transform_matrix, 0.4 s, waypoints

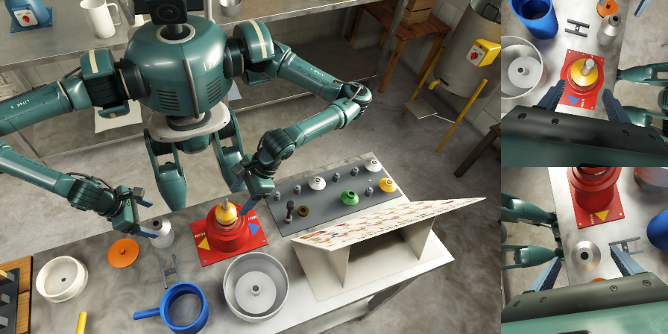R 347 -201 120, 1 50 -87, 100 0 0, 92. L 403 41 175, 1 -49 -87, -100 0 -1, 70. Base. Camera 844 -93 926, -57 21 -80, 35 94 1
right matrix: 0.002 1.000 0.006 0.347 0.869 -0.005 0.496 -0.201 0.496 0.004 -0.869 0.120; gripper: 0.092
left matrix: -0.001 -1.000 0.009 0.403 -0.872 -0.003 -0.490 0.041 0.490 -0.009 -0.872 0.175; gripper: 0.070
base: 0.000 0.000 0.000

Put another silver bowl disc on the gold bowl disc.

right matrix: 0.002 1.000 0.006 0.347 0.869 -0.005 0.495 -0.201 0.495 0.004 -0.869 0.120
left matrix: 0.001 -1.000 0.004 0.374 -0.871 -0.003 -0.491 0.188 0.492 -0.002 -0.871 0.150
